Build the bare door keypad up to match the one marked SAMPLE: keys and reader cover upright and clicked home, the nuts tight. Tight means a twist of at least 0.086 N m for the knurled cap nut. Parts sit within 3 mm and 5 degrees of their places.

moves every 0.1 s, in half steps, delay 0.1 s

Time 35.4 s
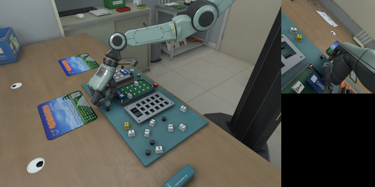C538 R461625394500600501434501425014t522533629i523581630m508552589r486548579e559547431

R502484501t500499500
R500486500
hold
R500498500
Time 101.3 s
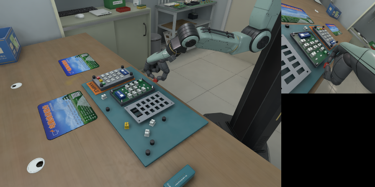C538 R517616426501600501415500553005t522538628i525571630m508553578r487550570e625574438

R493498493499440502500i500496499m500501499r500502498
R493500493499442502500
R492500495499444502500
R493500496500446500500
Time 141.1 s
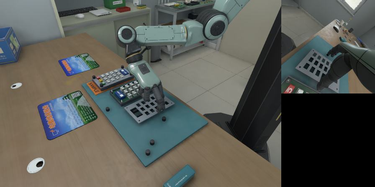C538 R509616387501600498558498419115t520488648i531625649m508625650r487549579e570554427

R501508498502498501500m500498500
R502516501
R500520500500500500500i500500501
R500524500
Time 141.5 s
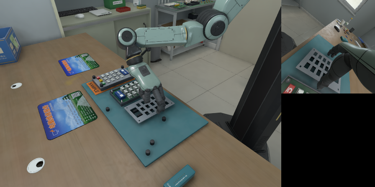C538 R509618387501600499559499419113t520490649i531623649m508622650r487549579e570554427

R500522500
R500518500i500499500
R500510500
R500504500
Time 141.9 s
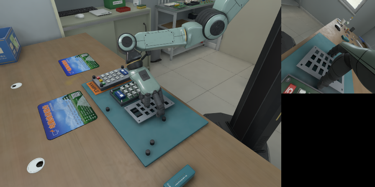C538 R509623387501600499558499419113t520490649i531622650m508622650r487549579e569554427

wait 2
Rt500502500i500497500m500498500
Rt500505500i500495500m500495500
Rt500505500i500495500
Rt499499500i500501500m500495500
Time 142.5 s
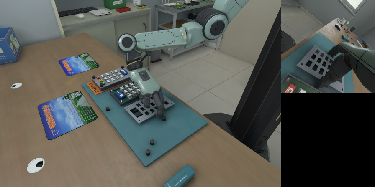C538 R509623387501600499558499419108t520492649i531619650m508620650r487549579e569554427

Rt500504501i500498501m500499500
Rt500509502i500496501m500498500r500500497
Rt500511502i500495501
Rm500497501r500500496
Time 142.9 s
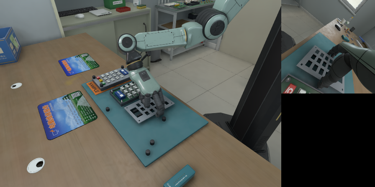C538 R509623387501600499558499419107t520493649i531619650m508619650r487549579e569554427

Rr500500497
Rr500500497
Rm500496500r500500497
Rt501511502i499494501m500495500r500501497
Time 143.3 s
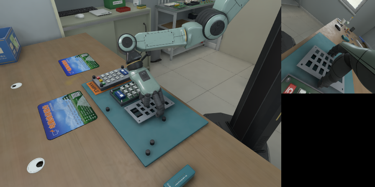C538 R509623387501600499558499419106t520494649i531619650m508619650r487549574e569554427

Rt501519503i499490502m500491500r500501497
Rt501525503i499487502m500488500r500501497
R500498500r500501497
R500498500t501525502
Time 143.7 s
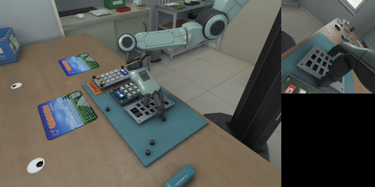C538 R509623387501600499558499419105t520494649i531618650m508618650r487550570e569554427

R500498500r500501498
hold
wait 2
R500496500
R500488500
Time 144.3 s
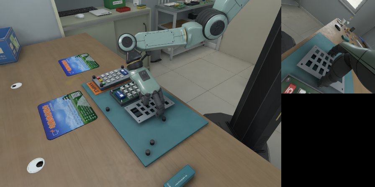C538 R509623387501600499558499419104t520495649i531618650m508618650r487551567e569554427

R499478502
R496470507
R490468515
R469478542
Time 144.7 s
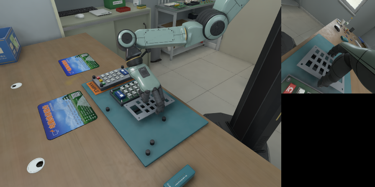C538 R508618388500600499558499419104t520495649i531618650m508618650r487551567e570554427

R447488571
R436496585
R436498587
R447498573
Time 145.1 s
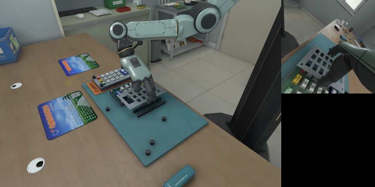C538 R498615401501600499558499419104t520495649i531618650m508618650r487551567e561547433

R459500555
R475502532
R490502513
hold
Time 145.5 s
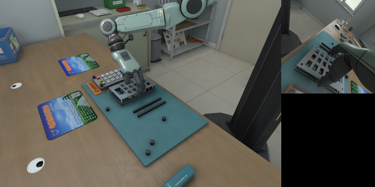C538 R489616414501600498558498419104t520495649i531618650m508618650r487551567e549536438

R500500500
hold
hold
R498504499
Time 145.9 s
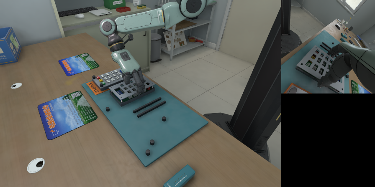C538 R489616415501600499558499419104t520495649i531618650m508618650r487551567e549536438

R499508497
R501508498
R502506501
R500504500
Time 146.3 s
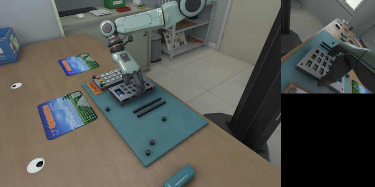C538 R489618414501600499559499419104t520495649i531618650m508618650r487551567e549535438

R500502500
R500502500
hold
hold
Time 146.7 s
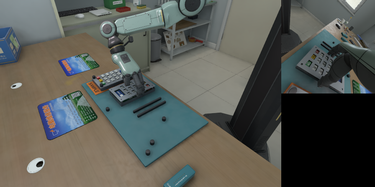C538 R489619414501600499558499419104t520495649i531618650m508618650r487551567e548534438

hold
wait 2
R502500501
R502502501
R500504500
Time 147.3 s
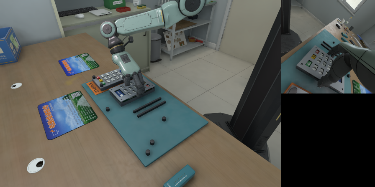C538 R489619414501600499558499419104t520495649i531618650m508618650r487551567e548535438

hold
R500502500
hold
hold
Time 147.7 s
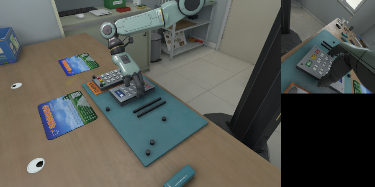C538 R489620414501600499558499419104t520495649i531618650m508618650r487551567e548534438

R500498500
hold
R500504500t500524502i500487502r500501500
R500508500
R500506500
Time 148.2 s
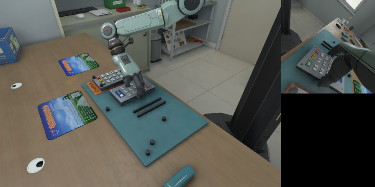C538 R490620414501600499558499419104t520495649i531618650m508618650r487552567e548534438

R500504500
hold
hold
Rt500518502i499490501m499491500
R500500500t500506501i500497501m500497500
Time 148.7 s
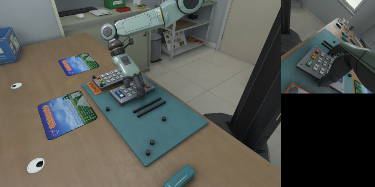C538 R489621414501600499558499419104t520495649i531618650m508618650r487552567e547532438

R500498500t500499500i500501500m500501500
R500496500
R500486500i500501500m500501500
R498474499t500500501m500501500
